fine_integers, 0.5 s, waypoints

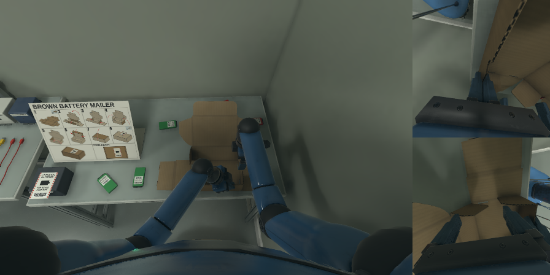R 512 -151 89, -2 0 -100, -100 -5 2, 94. L 389 -104 63, 3 -53 -85, 100 4 0, 6. Base. Head 0 57. Camera 98 1 898, 54 0 -84, 0 -100 0
51194,-15090,8930,22628,-21600,-171,9400,38926,-10410,6258,18593,19392,-5276,629,0,0,0,16,10005

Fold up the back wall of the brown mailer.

47473,-15367,7796,22371,-21358,-727,9400,38817,-10435,5556,18756,19334,-5331,0,-12,9,2,168,9997
